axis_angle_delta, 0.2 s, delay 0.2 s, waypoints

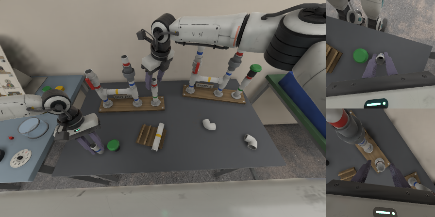R 587 24 168, 18 18 -97, 71 -70 0, 65. L 318 274 43, -24 -10 -97, -42 91 0, 25. Base. Head -2 54. Camera 143 -3 571, 58 -2 -81, -4 -100 0

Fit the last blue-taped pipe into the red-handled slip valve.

right position: -1.0 0.0 3.0; rotation: 0.94 0.33 -0.10 0.7
left position: 1.0 0.0 3.0; gripper: 0.0
base: 0.0 0.0 0.0
head: -0.4 -0.7
